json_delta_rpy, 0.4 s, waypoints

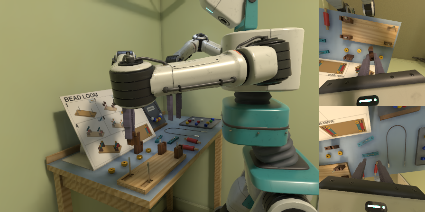R 350 -180 122, 0 0 -100, -55 -84 0, 43. L 454 124 128, 0 0 -100, -1 100 0, 15. Base. Camera 165 774 358, 26 -95 -18, -97 -26 -4

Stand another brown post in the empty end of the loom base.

{"right": {"position": {"x": 0.1, "y": 0.0, "z": 0.0}, "rotation": {"roll": -0.1, "pitch": 0.0, "yaw": 0.0}}, "left": {"position": {"x": -38.7, "y": 39.8, "z": 3.2}, "rotation": {"roll": 0.0, "pitch": 0.6, "yaw": -42.5}, "grip": 0.01}, "base": {"forward": -0.1, "left": 0.0, "turn_left": 0.0}}
